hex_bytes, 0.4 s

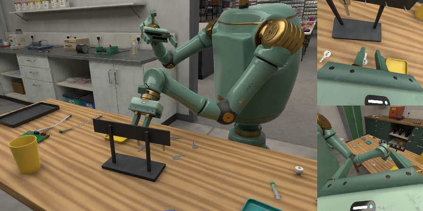R 9 109 1023, 26 27 -93, -93 -18 -32, 110. L -88 375 728, -35 77 -54, -84 0 54, 30. Camera 436, -1 35 94, 100 4 0

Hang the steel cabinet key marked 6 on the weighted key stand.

8008008008008008000006EB79B949800800800BA9
